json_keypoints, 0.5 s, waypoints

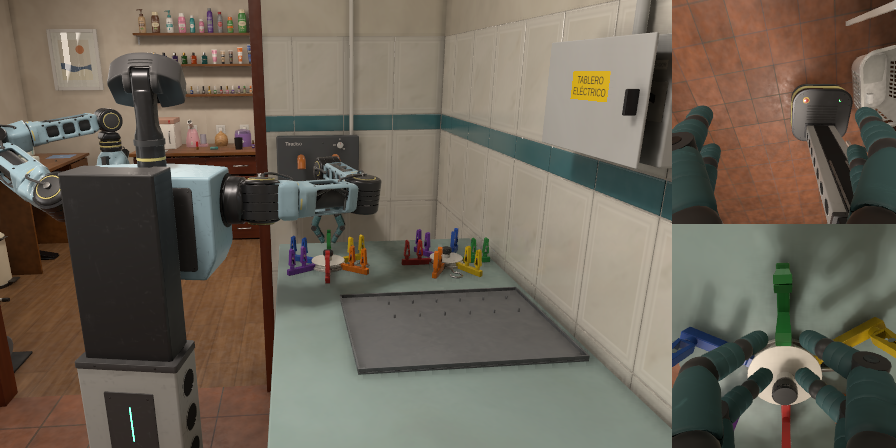R 524 -333 74, 0 0 -100, 9 -100 0, 25, tips 19 -20 131, 19 20 131, -19 18 131, -19 -18 131. L 407 284 225, 0 0 -100, 0 -100 0, 112, tips 19 66 131, 19 -66 131, -19 -66 131, -19 66 131. Base. Camera -1050 -517 582, 95 10 -28, 10 -100 -1
{"right": {"points": [524.4, -332.8, 194.3, 522.4, -310.5, 74.3, 526.2, -354.9, 74.2], "thumb": [18.6, -20.4, 131.2], "index": [18.6, 20.4, 131.3], "middle": [-18.6, 17.8, 130.6], "ring": [-18.6, -18.1, 130.9]}, "left": {"points": [406.7, 283.7, 345.3, 406.6, 217.7, 225.4, 406.6, 349.4, 225.2], "thumb": [18.6, 66.1, 131.0], "index": [18.6, -66.1, 131.0], "middle": [-18.6, -66.1, 131.0], "ring": [-18.6, 66.1, 131.0]}, "base": [0.0, 0.0, 0.000]}

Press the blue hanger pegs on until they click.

{"right": {"points": [524.4, -332.8, 208.3, 522.3, -310.0, 88.3, 526.2, -355.3, 88.2], "thumb": [18.6, -20.7, 131.1], "index": [18.6, 21.0, 131.2], "middle": [-18.6, 20.2, 131.1], "ring": [-18.6, -20.3, 131.2]}, "left": {"points": [405.9, 283.7, 344.6, 405.9, 217.7, 224.7, 406.0, 349.4, 224.5]}, "base": [0.4, 0.1, 0.000]}
